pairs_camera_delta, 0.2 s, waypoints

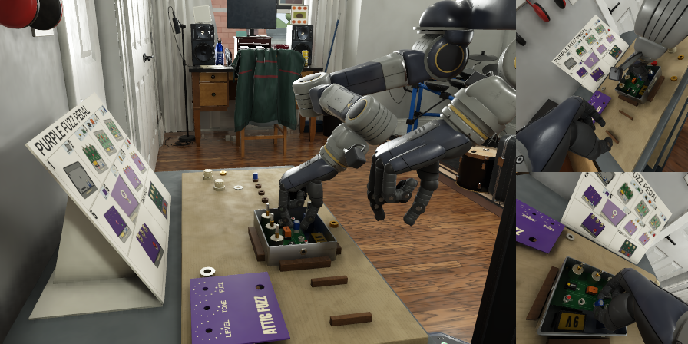R 76 98 776, -4 93 35, -99 -9 14, 4, tips 15 34 123, 16 60 125, 7 45 63, -10 43 56, -22 42 51. L 187 56 546, -4 94 35, 96 12 -23, 12, tips 15 -28 125, 15 -66 126, 6 -44 74, -10 -40 66, -21 -39 60. Base. Camera 405, 1 -94 -34

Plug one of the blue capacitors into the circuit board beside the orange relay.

R: position x=-1 y=-3 z=-1 grip=+1 thumb thumb_x=+0 thumb_y=+0 thumb_z=+0 index index_x=+0 index_y=-1 index_z=+0 ring ring_x=+0 ring_y=+0 ring_z=+0 little little_x=+0 little_y=+0 little_z=+0 | L: position x=+0 y=+0 z=+0 grip=+1 thumb thumb_x=+0 thumb_y=+0 thumb_z=+0 index index_x=+0 index_y=+0 index_z=+0 middle middle_x=+0 middle_y=+0 middle_z=+0 ring ring_x=+0 ring_y=+0 ring_z=+0 little little_x=+1 little_y=+0 little_z=+0 | base forward=+0 left=+0 turn_left=+0.0
